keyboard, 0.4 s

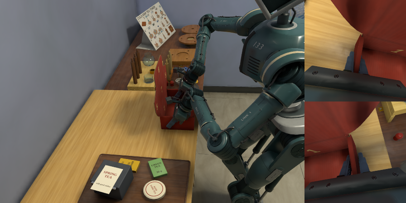R 40 848 1236, -57 82 9, 16 1 99, 20. L -2 848 1011, -56 82 11, 17 -1 98, 9. Base. Camera 878, -6 57 82, 100 10 0

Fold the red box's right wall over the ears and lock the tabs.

R> f4 w4 i6 l1 z21 L> x2
